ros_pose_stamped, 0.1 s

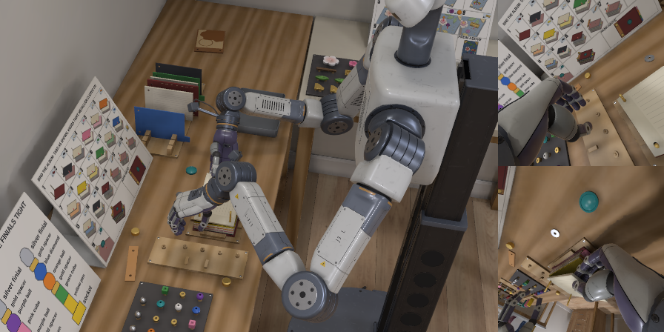R 485 -8 74, -8 99 -8, 5 -8 -100, 2, tips 15 38 124, 21 55 125, 4 55 125, -13 54 122, -27 53 109. L 498 201 96, 0 0 -100, -100 0 0, 31, tips 15 -24 125, 21 -70 126, 4 -70 126, -12 -70 122, -28 -72 110. Base. Camera 230 1342 1325, 9 -75 -66, -98 -17 6
right_pose: {position: {x: 0.4851, y: -0.0082, z: 0.0743}, orientation: {x: -0.733, y: -0.046, z: 0.014, w: 0.678}}
right_gripper: {position: 0.0021}
right_thumb: {thumb_x: 0.0154, thumb_y: 0.0379, thumb_z: 0.1238}
right_index: {index_x: 0.0209, index_y: 0.0552, index_z: 0.1250}
right_middle: {middle_x: 0.0039, middle_y: 0.0548, middle_z: 0.1248}
right_ring: {ring_x: -0.0132, ring_y: 0.0537, ring_z: 0.1222}
right_little: {little_x: -0.0269, little_y: 0.0532, little_z: 0.1089}
left_pose: {position: {x: 0.4979, y: 0.2013, z: 0.0956}, orientation: {x: 0.707, y: -0.707, z: 0.000, w: 0.000}}
left_gripper: {position: 0.0310}
left_thumb: {thumb_x: 0.0147, thumb_y: -0.0239, thumb_z: 0.1246}
left_index: {index_x: 0.0210, index_y: -0.0700, index_z: 0.1256}
left_middle: {middle_x: 0.0042, middle_y: -0.0699, middle_z: 0.1258}
left_ring: {ring_x: -0.0124, ring_y: -0.0704, ring_z: 0.1216}
left_little: {little_x: -0.0276, little_y: -0.0724, little_z: 0.1096}
base: {forward: 0.0000, left: 0.0000, turn_left: 0.000}

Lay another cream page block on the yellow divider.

right_pose: {position: {x: 0.4854, y: -0.0073, z: 0.0685}, orientation: {x: -0.771, y: -0.041, z: 0.034, w: 0.635}}
right_gripper: {position: 0.0032}
right_thumb: {thumb_x: 0.0154, thumb_y: 0.0389, thumb_z: 0.1228}
right_index: {index_x: 0.0206, index_y: 0.0567, index_z: 0.1248}
right_middle: {middle_x: 0.0038, middle_y: 0.0565, middle_z: 0.1246}
right_ring: {ring_x: -0.0132, ring_y: 0.0547, ring_z: 0.1222}
right_little: {little_x: -0.0269, little_y: 0.0542, little_z: 0.1089}
left_pose: {position: {x: 0.4979, y: 0.2011, z: 0.0953}, orientation: {x: 0.707, y: -0.707, z: 0.000, w: 0.000}}
left_gripper: {position: 0.0309}
left_thumb: {thumb_x: 0.0147, thumb_y: -0.0237, thumb_z: 0.1246}
left_index: {index_x: 0.0209, index_y: -0.0694, index_z: 0.1257}
left_middle: {middle_x: 0.0042, middle_y: -0.0698, middle_z: 0.1259}
left_ring: {ring_x: -0.0124, ring_y: -0.0704, ring_z: 0.1217}
left_little: {little_x: -0.0275, little_y: -0.0722, little_z: 0.1096}
base: {forward: 0.0000, left: 0.0001, turn_left: 0.000}
